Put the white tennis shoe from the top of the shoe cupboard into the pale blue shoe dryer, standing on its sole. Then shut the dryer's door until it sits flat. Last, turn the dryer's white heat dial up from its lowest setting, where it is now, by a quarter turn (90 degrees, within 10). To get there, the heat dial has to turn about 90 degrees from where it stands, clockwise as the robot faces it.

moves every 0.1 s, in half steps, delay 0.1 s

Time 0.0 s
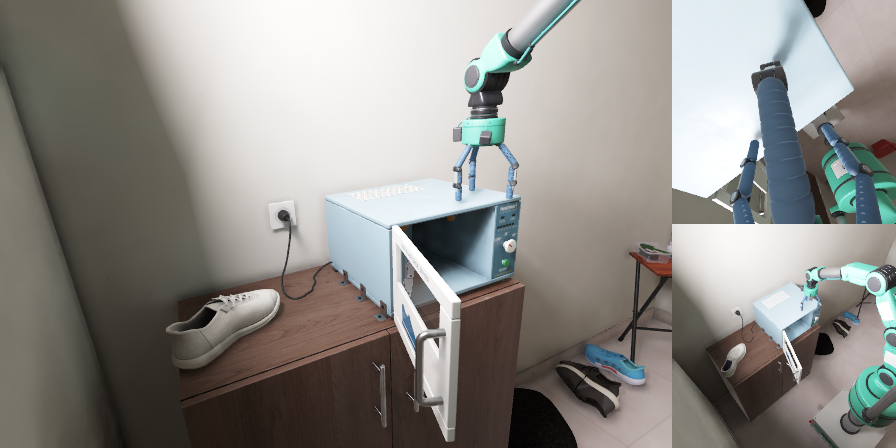C518 R592553477500600500591500542128e630422370

hold
R493494498
R481484491500498500500
R460470482500496500500
R439458475500494500500
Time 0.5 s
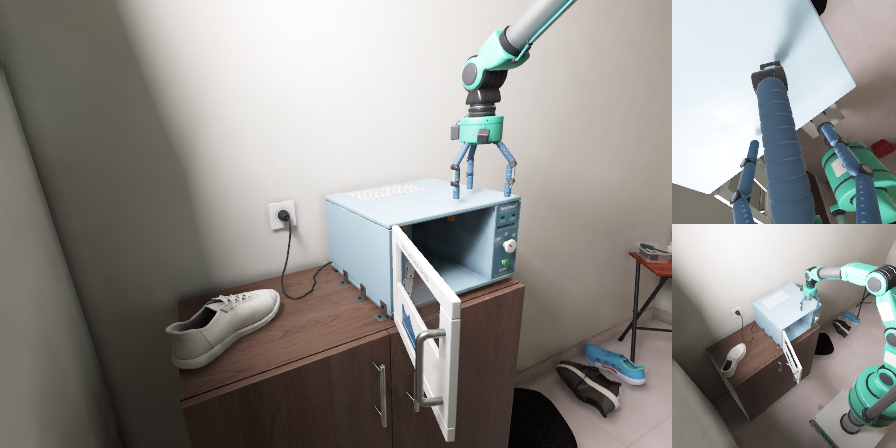C518 R589551476500600500590500543128e630421369

R423450467500492500500
R412452464502490499500
R406460459502488499500
R402470458501488498500
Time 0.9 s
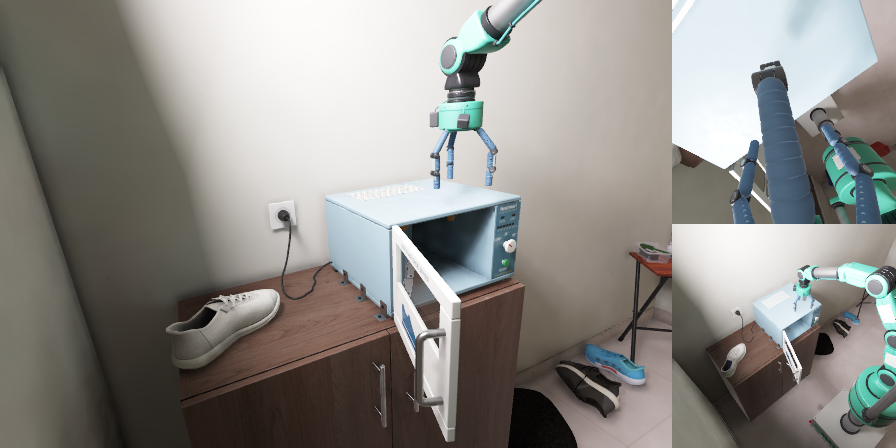C518 R570541468501600501587499550128e623418362

R401480456501490498500
R399490457502490499500
R399498457502488499500
R397504457502488499500
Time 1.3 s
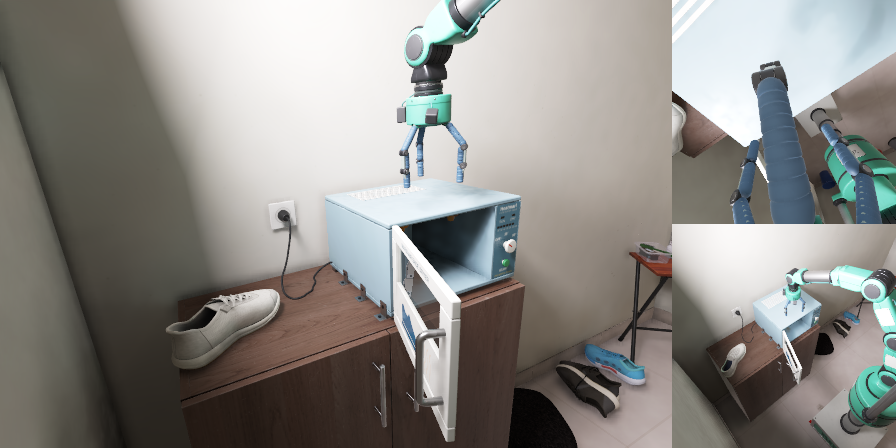C518 R549538459503600503583496556128e615419358

R397512457502490499500
R397516457504490499500
R399516457504490499500
R400520459504490499500
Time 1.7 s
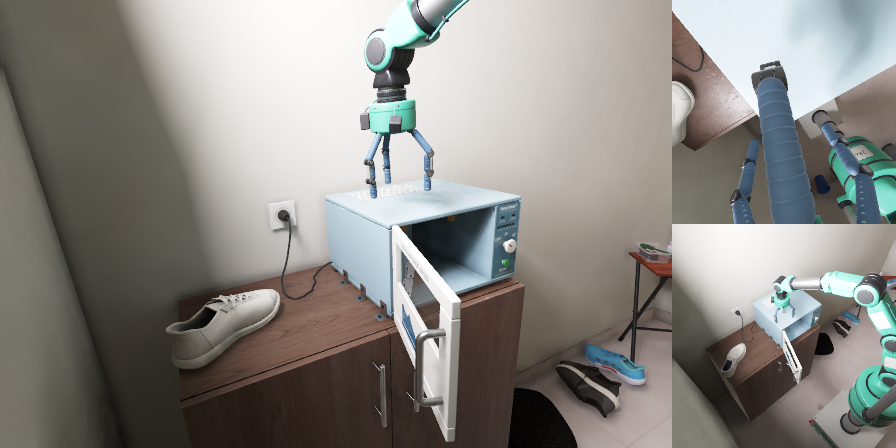C518 R527541450505600506578492562128e604422357

R400520459504490499500
R399518457504490501500
R397518457504490501500
R400520459504490501500
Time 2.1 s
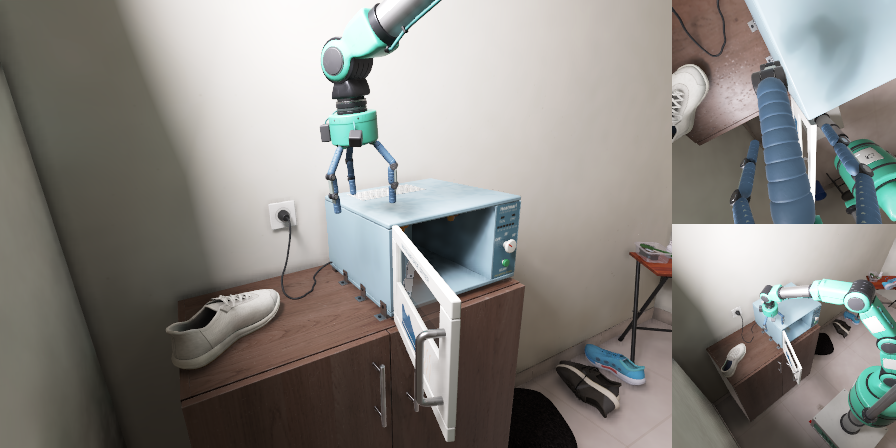C518 R506545441506599510573489567128e592428355

R400520459504490501500
R399520457504492501500
R401520456504492501500
R402522458504490501500
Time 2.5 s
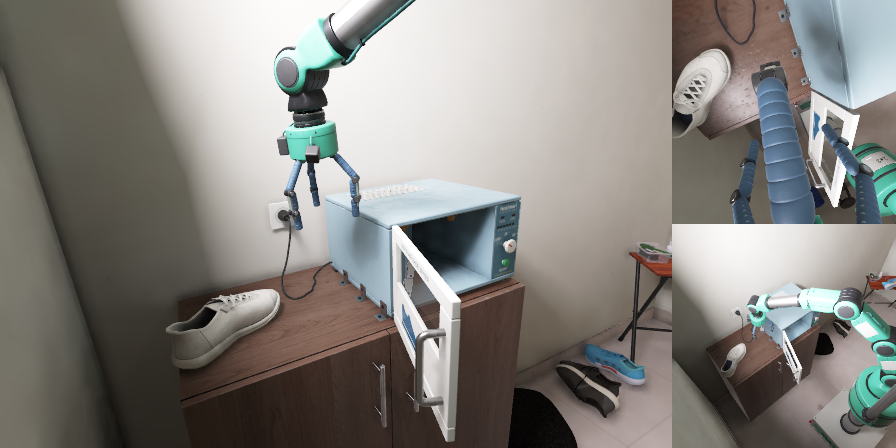C518 R487549433506599513569487571128e583433354

R402526458504490501500
R400528459504492501500
R402530458504492501500
R404532460504492501500
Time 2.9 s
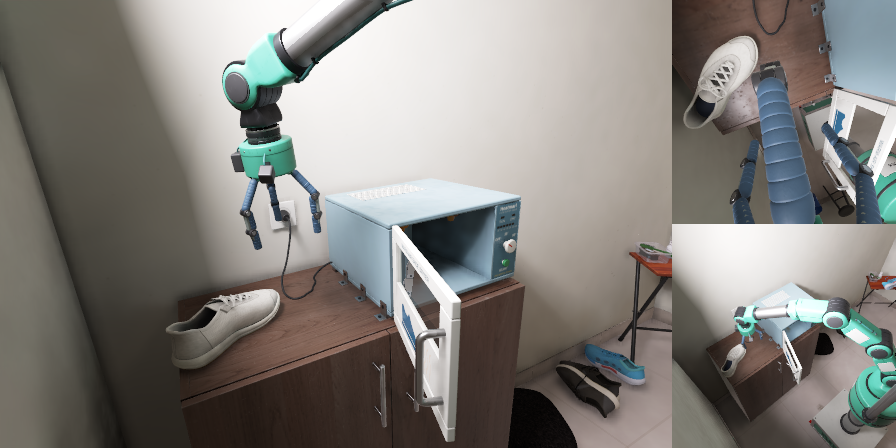C518 R464555424506598516564484575128e566445351

R404536458504492501500
R404538458505492503500
R404540460503492503500
R409542460503492503500
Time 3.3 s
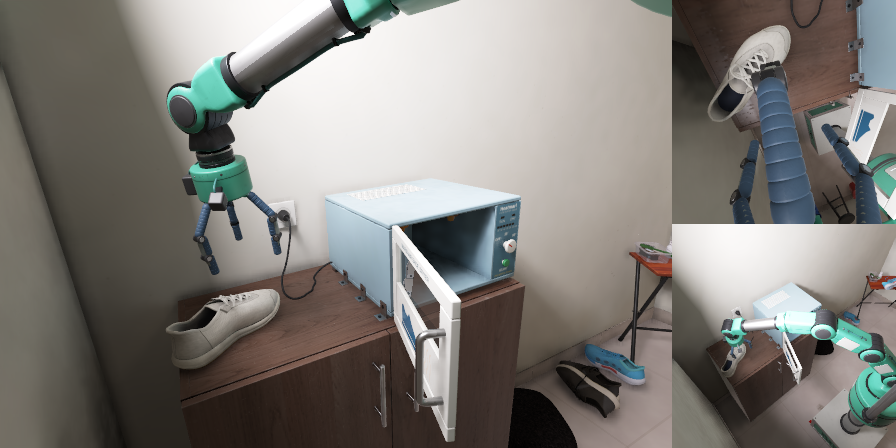C518 R446562416505598519560482578128e555455349

R407548463504492501500
R407552463504492501500
R414556465503494503500
R424558473503494503500
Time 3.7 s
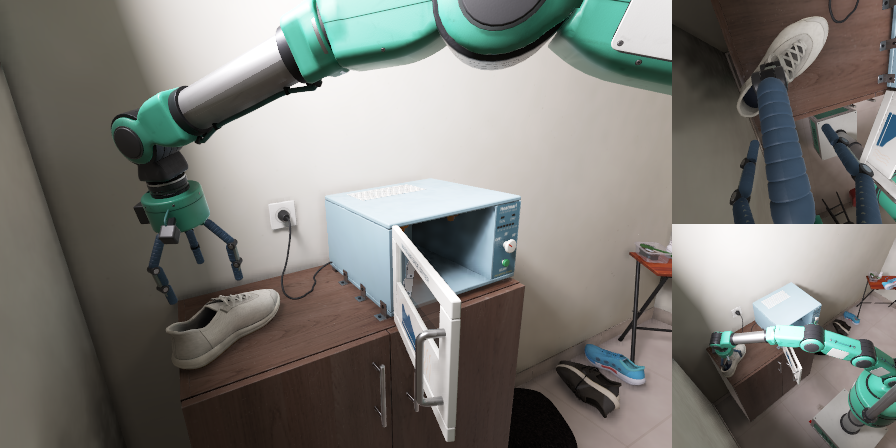C518 R427572408504598521556480580128e542472346

R443554482
R462544491502496501500
R483528498
hold
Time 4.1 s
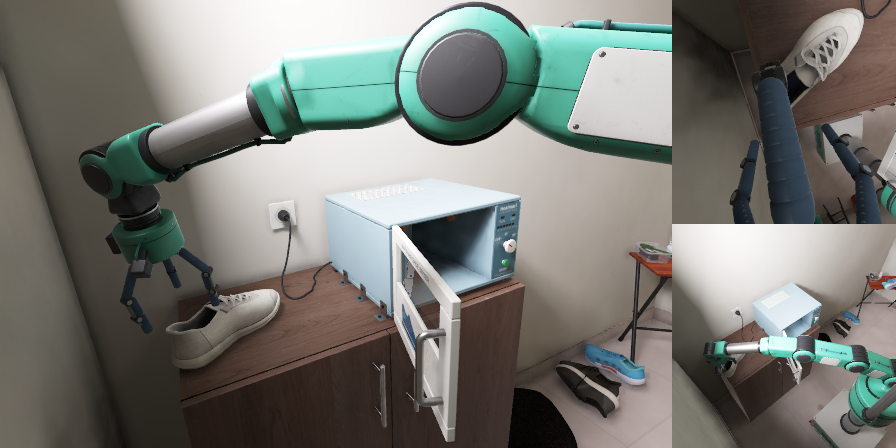C518 R416583405504597523554479582128e533490345

hold
R502500501501500502500
R500500500
hold
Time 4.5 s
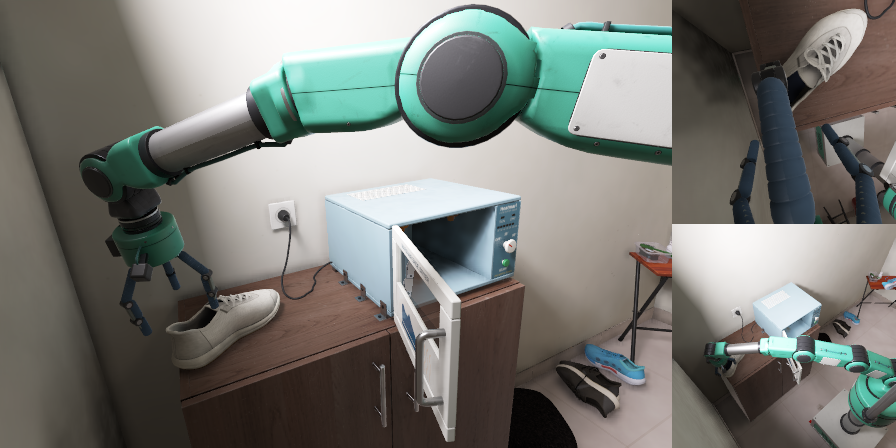C518 R416583405503597523554479582128e533490344

hold
R501516504
R502536508
R502566514
